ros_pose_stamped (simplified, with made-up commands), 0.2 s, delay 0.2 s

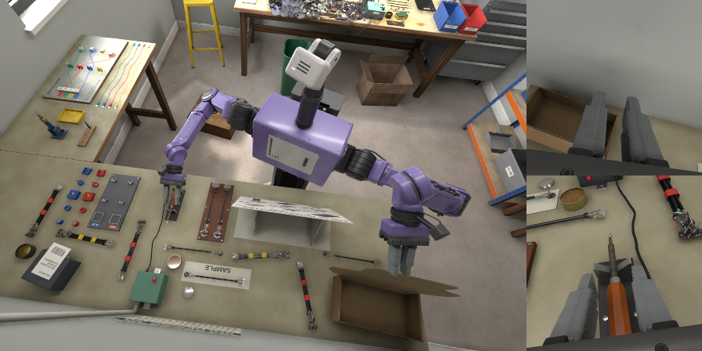R 441 -394 59, 79 28 -54, 33 -94 0, 36. L 422 385 439, 72 34 -60, 42 -91 0, 20. Base. Camera 656 87 1057, -45 -16 -88, -43 90 6
right_pose: {position: {x: 0.4415, y: -0.3945, z: 0.0590}, orientation: {x: -0.865, y: -0.149, z: -0.472, w: 0.080}}
right_gripper: {position: 0.0365}
left_pose: {position: {x: 0.4224, y: 0.3850, z: 0.4391}, orientation: {x: -0.875, y: -0.193, z: -0.434, w: 0.098}}
left_gripper: {position: 0.0196}
base: {forward: 0.0000, left: 0.0000, turn_left: 0.000}

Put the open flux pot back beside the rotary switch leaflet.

right_pose: {position: {x: 0.4721, y: -0.3672, z: 0.1326}, orientation: {x: -0.884, y: -0.147, z: -0.437, w: 0.074}}
right_gripper: {position: 0.0764}
left_pose: {position: {x: 0.4225, y: 0.3851, z: 0.4390}, orientation: {x: -0.875, y: -0.193, z: -0.434, w: 0.098}}
